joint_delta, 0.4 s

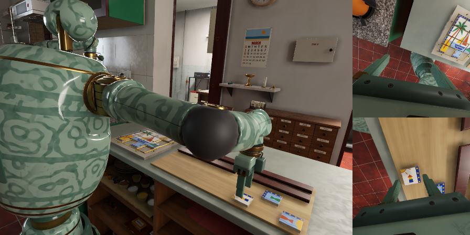R joints 106 108 -104 109 -124 97 -111, 305 -568 53, 0 0 -100, 99 -12 0, 59. L joints 147 64 -108 117 163 -127 98, 400 304 294, 0 0 -100, 0 -100 0, 110. Torso joints 256. Base. Camera -278 -662 413, 82 50 -26, 53 -84 6

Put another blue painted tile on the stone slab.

R495496470491510456517500
